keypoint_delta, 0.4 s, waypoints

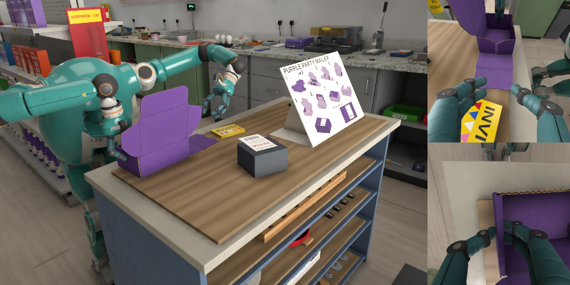R -300 444 927, 8 99 10, 70 -13 70, 3, tips 0 -10 144, 12 10 146, -12 10 145. L -36 406 1210, -53 65 -55, -72 0 70, 40, tips 0 29 146, 12 -28 147, -12 -28 147. Base. Camera 513, -2 41 91, 100 5 0

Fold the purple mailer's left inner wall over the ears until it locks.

R502508500504499503498500497t500523487i500481491m500482491 L500500501497501502504501496t500500500i500500500m500500500 B500500500
